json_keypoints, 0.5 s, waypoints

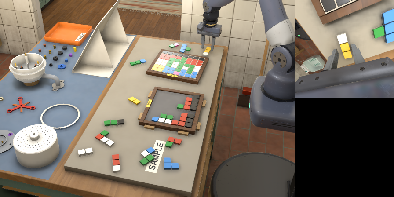R 410 -302 58, -1 1 -100, 99 -14 -1, 37. Base. Camera 261 1429 1035, 20 -77 -61, -97 -26 0
{"arm": {"points": [410.7, -302.8, 178.1, 381.5, -297.7, 58.3, 438.3, -305.6, 57.9]}, "base": [0.0, 0.0, 0.000]}

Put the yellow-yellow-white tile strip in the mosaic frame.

{"arm": {"points": [411.1, -303.1, 164.6, 382.3, -297.9, 44.7, 439.1, -305.7, 44.4]}, "base": [-0.2, 0.0, 0.000]}
